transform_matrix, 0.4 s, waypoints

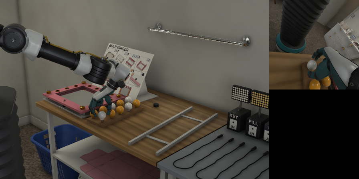R 282 -523 68, 0 0 -100, -1 100 0, 49, tips 15 15 125, 24 78 126, 7 79 126, -10 40 66, -22 39 59. Base. Camera -1367 -334 779, 92 -20 -34, -21 -98 -1
matrix: -1.000 -0.014 -0.002 0.282 -0.014 1.000 0.004 -0.523 0.002 0.004 -1.000 0.068; gripper: 0.049; thumb: 0.015 0.015 0.125; index: 0.024 0.078 0.126; middle: 0.007 0.079 0.126; ring: -0.010 0.040 0.066; little: -0.022 0.039 0.059
base: 0.000 0.000 0.000

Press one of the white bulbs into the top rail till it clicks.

matrix: -1.000 -0.014 -0.001 0.283 -0.014 1.000 0.003 -0.523 0.001 0.003 -1.000 0.069; gripper: 0.038; thumb: 0.015 0.020 0.125; index: 0.024 0.072 0.126; middle: 0.007 0.072 0.126; ring: -0.010 0.040 0.065
